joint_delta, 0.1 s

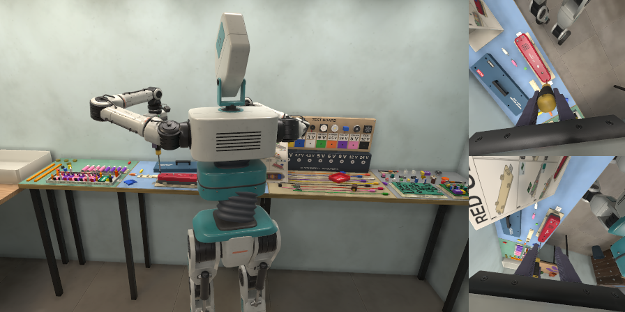R joints 74 38 -62 115 -82 70 -17, 400 17 242, 0 68 -73, -100 0 0, 44. L joints 116 59 -105 106 105 -94 -83, 433 296 223, 0 0 -100, -77 63 0, 35. Torso joints 380. Base. Camera -1049 264 712, 91 -23 -35, -24 -97 2

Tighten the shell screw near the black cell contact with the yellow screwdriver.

R499500499499500499498500 L491500501500495508286466 B500500500
